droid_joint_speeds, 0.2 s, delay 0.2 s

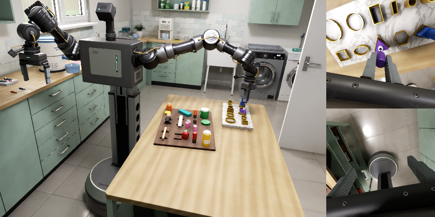R joints 132 -1 -127 67 -75 53 151, 585 -93 324, 0 0 -100, 0 -100 0, 110. L joints 43 121 -104 59 -47 46 107, -71 855 125, 0 0 -100, -89 45 0, 19. Torso joints 728. Base. Camera 1441 753 665, -88 -25 -40, -29 96 3

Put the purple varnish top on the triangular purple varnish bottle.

[0.00, 0.00, 0.00, 0.00, 0.00, 0.00, 0.00, 0.00, 0.09, -0.05, -0.07, -0.01, 0.02, -0.05, 0.01, 1.00, 0.000, 0.000, 0.000, 0.00]
